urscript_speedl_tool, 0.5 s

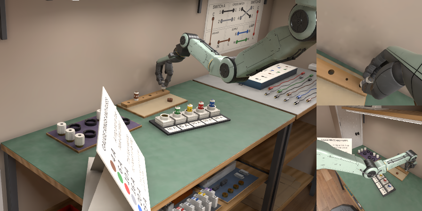R 80 651 1878, 0 100 0, -66 0 75, 12, tips 19 40 149, 31 69 150, 8 72 150, -13 49 70. Base. Camera 723, 3 38 92, 100 -8 0

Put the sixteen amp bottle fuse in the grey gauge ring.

speedl(in_tool([0.057, -0.065, -0.073, 0.00, 0.00, 0.00]), a=5)
rq_move(255)
set_thumb([0.000, 0.000, 0.000])
set_index([0.000, 0.000, 0.000])
set_middle([0.000, 0.000, 0.000])
set_ring([0.000, 0.005, -0.005])
set_base([0.000, 0.000, 0.000])
